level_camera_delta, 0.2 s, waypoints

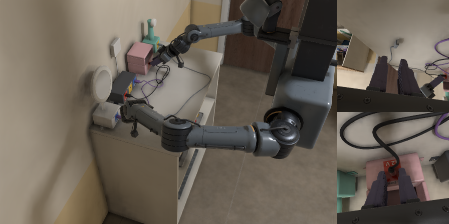R -88 1286 1590, -68 69 24, -34 -1 -94, 23. L -66 1253 1167, 49 67 56, -75 0 66, 22. Base. Camera 1345, -1 73 69, 100 1 0

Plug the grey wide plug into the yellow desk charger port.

R523479487500498500505 L503510514500505500500 B500500500
